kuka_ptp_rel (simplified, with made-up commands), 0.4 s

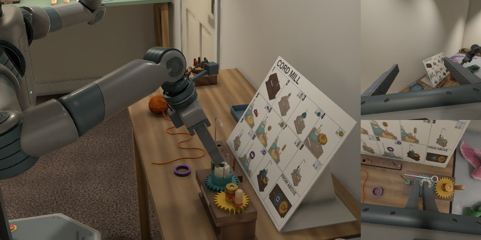R joints 113 83 -99 110 -94 79 27, 572 -536 154, 43 1 -90, 1 -100 0, 9. L joints 73 53 -16 139 -102 67 45, 499 158 469, 68 -73 -7, -72 -68 12, 128. Torso joints 571. Base. Camera 320 -1430 727, 17 87 -46, 98 -20 -2

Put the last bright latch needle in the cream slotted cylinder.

R: PTP_REL {A1 2.05, A2 0.05, A3 2.57, A4 5.16, A5 3.59, A6 8.29, A7 4.73}
R: GRIP(9.7)
